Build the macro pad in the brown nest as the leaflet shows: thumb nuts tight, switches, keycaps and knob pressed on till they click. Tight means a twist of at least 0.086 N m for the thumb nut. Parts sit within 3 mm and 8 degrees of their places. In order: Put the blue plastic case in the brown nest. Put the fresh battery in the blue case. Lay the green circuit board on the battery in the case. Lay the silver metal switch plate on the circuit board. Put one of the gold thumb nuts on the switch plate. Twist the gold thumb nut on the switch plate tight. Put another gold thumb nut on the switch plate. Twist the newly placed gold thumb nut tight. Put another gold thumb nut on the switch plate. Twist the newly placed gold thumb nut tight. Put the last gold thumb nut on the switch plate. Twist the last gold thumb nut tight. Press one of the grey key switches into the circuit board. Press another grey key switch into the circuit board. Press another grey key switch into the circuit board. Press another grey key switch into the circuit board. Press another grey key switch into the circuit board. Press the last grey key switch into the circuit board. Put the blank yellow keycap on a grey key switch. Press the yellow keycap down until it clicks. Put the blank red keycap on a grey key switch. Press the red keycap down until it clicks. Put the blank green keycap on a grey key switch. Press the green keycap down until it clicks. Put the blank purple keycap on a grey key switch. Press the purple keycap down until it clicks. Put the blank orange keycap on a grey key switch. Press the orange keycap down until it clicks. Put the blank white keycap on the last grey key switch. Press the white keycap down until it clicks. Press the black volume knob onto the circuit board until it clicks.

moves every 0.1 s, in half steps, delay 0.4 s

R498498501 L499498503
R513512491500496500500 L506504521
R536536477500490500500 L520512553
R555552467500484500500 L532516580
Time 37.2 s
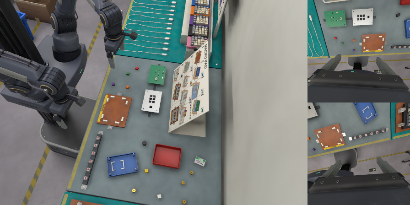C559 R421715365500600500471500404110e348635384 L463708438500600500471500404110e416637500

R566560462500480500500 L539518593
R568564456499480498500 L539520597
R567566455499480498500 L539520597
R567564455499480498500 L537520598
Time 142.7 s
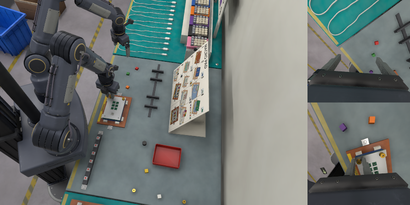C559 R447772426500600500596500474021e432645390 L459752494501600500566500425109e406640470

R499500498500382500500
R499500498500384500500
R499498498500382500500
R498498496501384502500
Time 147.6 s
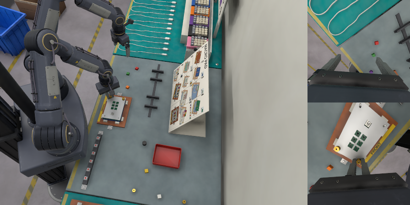C559 R447772425499600500408499461014e404652402 L459752494501600500566500425109e406640470

R499500498499566498507
hold
R499498498502504499500
hold
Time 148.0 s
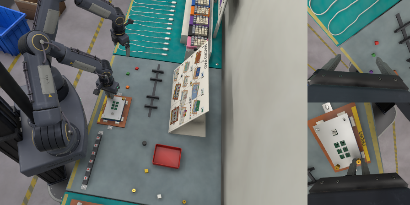C559 R447772425499600500412500547014e394659406 L459752494501600500566500425109e406641470

hold
hold
hold
R499500498500450500500e511494499
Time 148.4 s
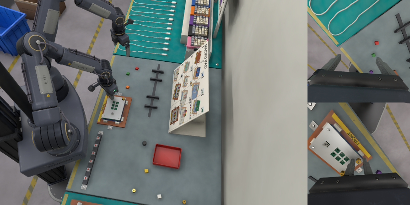C559 R447772426500600500429500571024e391661407 L459752494501600500566500425109e406641470

R499500498500402500500
R499498498500384500500
R499498498500386500500
R499498498500384500500
R499498498500384500500
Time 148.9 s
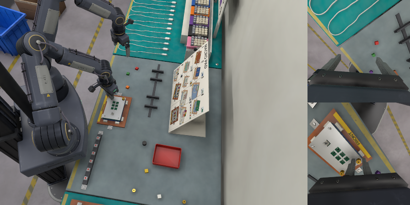C559 R447772425500600500420500560021e392660407 L459752494501600500566500425109e406640470

R499498498500386500500
R499498498500386500500
R499498498500384500500e548482480
R498500496501384502500
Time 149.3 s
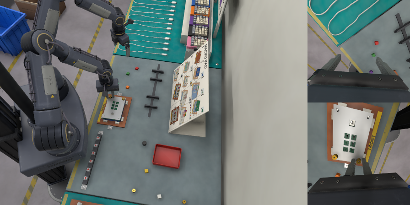C559 R447772425500600500401500488021e401653403 L459752494501600500566500425109e406640470

R500500496501386502500
R501498497500384500500
R499498498500386500500
R497498499500386500500e541494483
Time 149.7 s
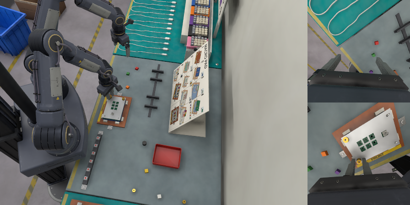C559 R447772426500600500455500411021e412648399 L459752494501600500566500425109e406640470

R499498498500386500500
R498500496500386500500
R499500498500386500500
R499498498500384500500
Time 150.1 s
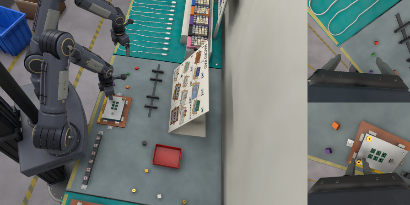C559 R447772425500600500540500408021e423646394 L459752494501600500566500425109e406640469

R499498498500386500500
R498500496501384502500
R500500496500384500500e544508480
R501498497500386500500
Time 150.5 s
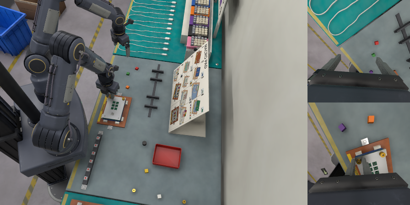C559 R447772425500600499596500472021e432645390 L459752494501600500566500425109e406640470

R497498499500384500500
R499498498501384502500
R498500496501384502500e542514481
R499500498502384499500
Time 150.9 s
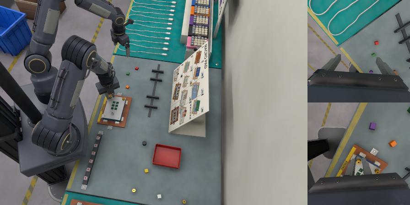C559 R447772425500600500584500555021e442646385 L459752494501600500566500425109e406640470

R497498499502386499500
R499498498500386500500
R501500497500384500500
R499500498500386500500
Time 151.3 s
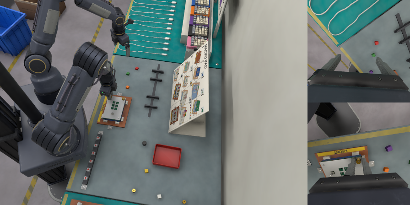C559 R447772425499600500511500599021e452649381 L459752494501600500566500425109e406640470

R498500496500386500500
R499498498500394500479
R499498498500432500500
hold
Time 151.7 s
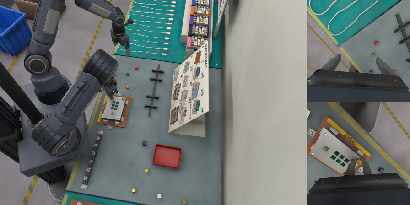C559 R447772425500600500431500572021e460654377 L459752494501600500566500425109e406640470

hold
hold
hold
hold
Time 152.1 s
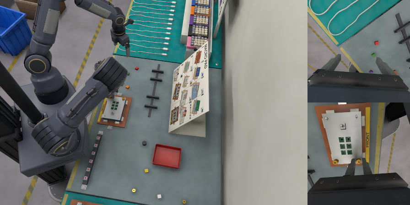C559 R447772425500600500400500509021e467658374 L459752494501600500566500425109e406640470

hold
R499500498500548500500
R499500498500594500500
R499500498502612499500
R496500497502612499500e461474520
R496500497500614500500
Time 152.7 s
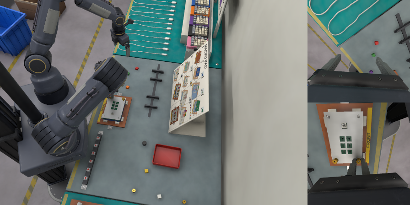C559 R447772425500600500400500508014e467658374 L459752494501600500566500425109e406640470

R499500498500614500500
R497500499500612500500
R497500499500612500500
R497500499500612500500e452484525
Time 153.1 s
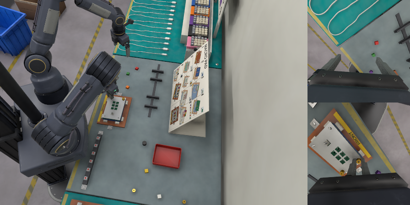C559 R447772425500600500434500575014e460653377 L459752494501600500566500425109e406640470

R497500499500614500500
R497500499499614498500
R498500501500612500500
R498500501500612500500
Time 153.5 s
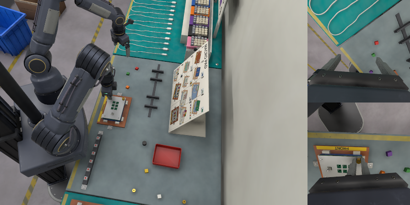C559 R447772425500600500514500599014e452649381 L459752494501600500566500425109e406640470

R498500501500612500500
R498500501500616500500
R498500501500614500500
R498500501502612499500
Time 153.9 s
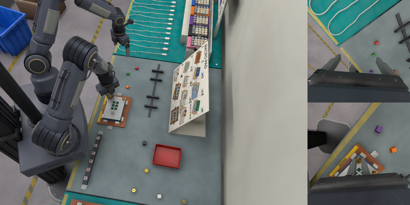C559 R447772425500600500584500554014e442646385 L459752494501600500566500425109e406640470

R500500500502614499500
R500500500500612500500
R500500500500614500500
R500500500499614498500
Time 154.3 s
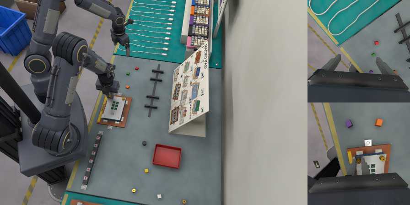C559 R447772425499600499596500472014e433645390 L459752494501600500566500425109e406640470

R500500500499614498500e444514527
R500500500500612500500
R500500500502610499500
R500500500499590498500
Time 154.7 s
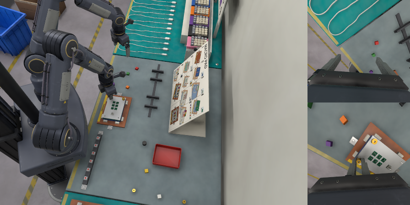C559 R447772425499600500551500414014e424645394 L459752494501600500566500425109e406640470

R499500498500566500500
R499500498502556499500
R499500498500556500500
R499500498500556500500
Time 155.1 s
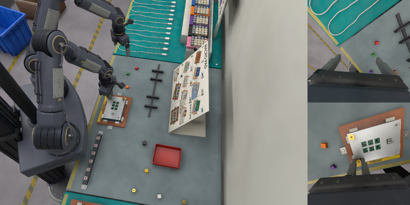C559 R447772425499600500459500409014e413648398 L459752494501600500566500425109e406641470

R499500498500552500500
R499500498500538500500
R499500498500526500500
R499500498500520500500
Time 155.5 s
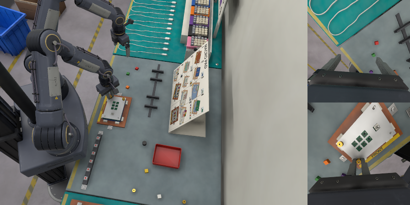C559 R447772425500600500422500438014e407650401 L459752494501600500566500425109e406641470

R498500496500518500500
R498500496500518500500
R498500496500520500500e484510508
R498500496500534500500
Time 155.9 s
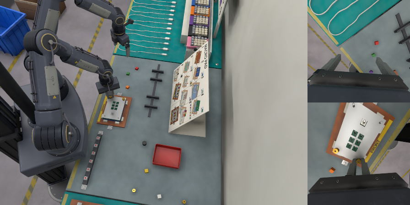C559 R447772426500600500407500464014e404652402 L459752494501600500566500425109e406641470

R498500496499548498500
R499500498500554500500
R499500498500556500500
R499500498500556500500
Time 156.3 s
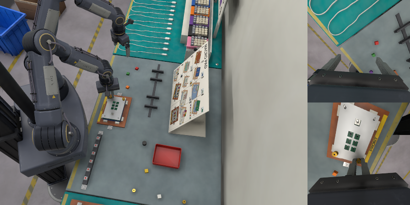C559 R447772425499600500403499478014e402653403 L459752494501600500566500425109e406640470

R499498498500490500500
hold
hold
hold
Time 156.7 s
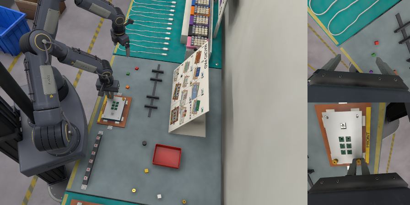C559 R447772425500600500401500516013e397657405 L459752494501600500566500425109e406640470

hold
R501498497502514499500
R499498498502524499500
R496500497500518500500
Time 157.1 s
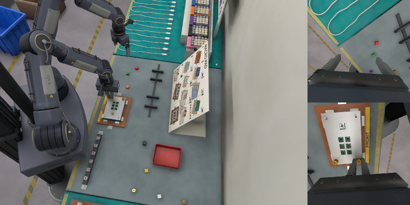C559 R447772425500600500401500512013e398656405 L459752494501600500566500425109e406640470

hold
hold
R499498498500502500510
R499498498500502500508
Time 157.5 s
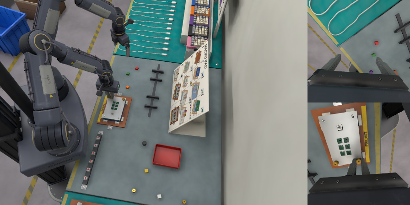C559 R447772425500600500402500522013e397656405 L459752494501600500566500425109e406640470

hold
hold
hold
hold
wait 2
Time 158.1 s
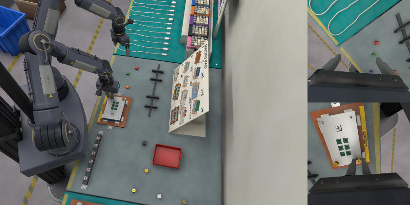C559 R447772425500600500403500523021e396657405 L459752494501600500566500425109e406640470

R503464492500498500500
R511434481502494499509
R529446451502486499500
R550474423500476500500e549464473
R563492409498470501500e570470478
R563498407498468501500
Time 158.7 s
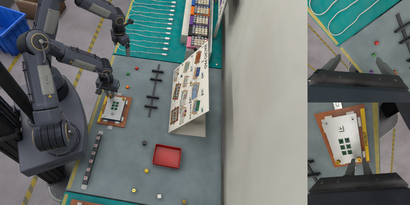C559 R448767425500600500403500522021e396655404 L459752494501600500566500425109e406640470

R562498405500470500500
R562498405500470500500
R563498405499468498500
R561500408499468498500
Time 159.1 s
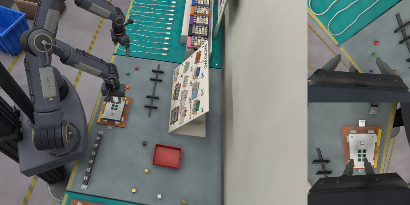C559 R457762411500600501400500507030e405646397 L459752494501600500566500425109e406641470

R563500407500470500500
R563500409500470500500
R563498407499468498500
R561498408499470498500
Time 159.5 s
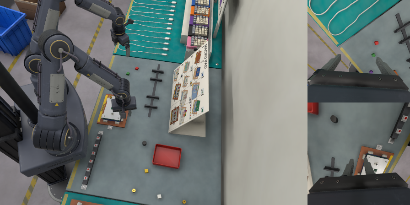C559 R473762389500600501402500481030e423641388 L459752494501600500566500425109e406640470

R561498408500470500500
R563498409500470500500e558512448
R563500409499470498500
R562500410499470498500
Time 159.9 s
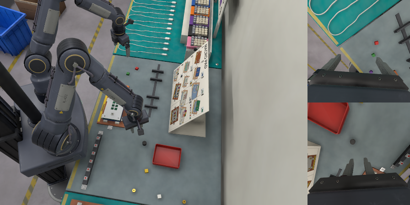C559 R487762369500600501409500458030e440639375 L459752494501600500566500425109e406640470

R561498408500468500500
R561498408500470500500
R562498410499470498500
R562498410499470498500
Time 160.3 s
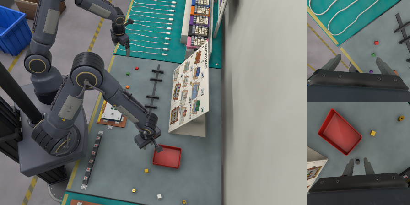C559 R501762349500600501421500438030e453640362 L459752494501600500566500425109e406640470

R563498407500470500500
R563500405500468500500
R563500407499468498500
R560500411499470498500
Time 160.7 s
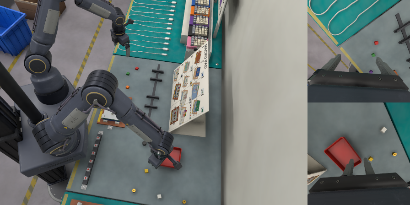C559 R515762329500600500438500422030e463645349 L459752494501600500566500425109e406640470

R562500410500470500500e541558452
R558508416500472500500
R541530439499478498500
R524548463499488498500
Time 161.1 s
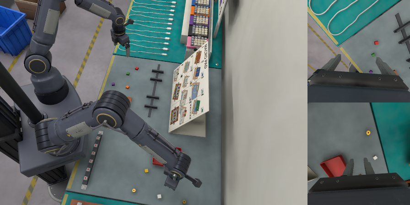C559 R528762309499600500458500409030e472653336 L459752494501600500566500425109e406640470

R510544484499494498500
R503528496
R498510501
hold
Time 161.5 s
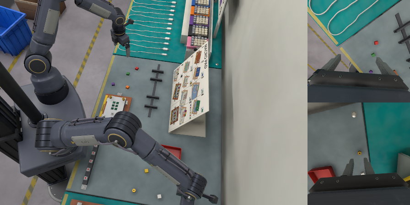C559 R539766293499600500475500403030e480666326 L459752493501600500566500425109e406640470

R498498501
hold
hold
hold
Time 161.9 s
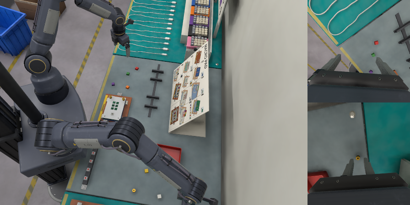C559 R540772292499600500477500403030e482671324 L459752494501600500566500425109e406640470

hold
R496498502
R497498504
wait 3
R496516502
R496532505
R497532504
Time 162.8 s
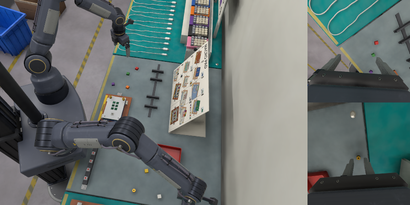C559 R540772292499600500477500403030e482671324 L459752494501600500566500425109e406640470

R498522501
R497512499
R497508499
hold
